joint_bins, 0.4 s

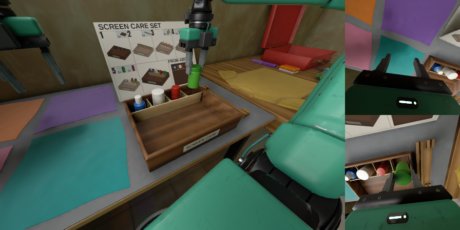R joints -1 133 24 110 137 -92 38, 421 -363 136, -1 0 -100, -13 -99 0, 43. L joints 128 22 -93 86 -54 104 -110, 520 54 159, -1 1 -100, 3 -100 -1, 66. Torso joints 259. Base. Head -36 40. Camera 123 -50 279, 62 -44 -65, -58 -81 0

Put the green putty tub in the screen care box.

125 130 129 129 128 132 130 82 128 128 128 128 128 128 128 153 128 128 128 128 128 128
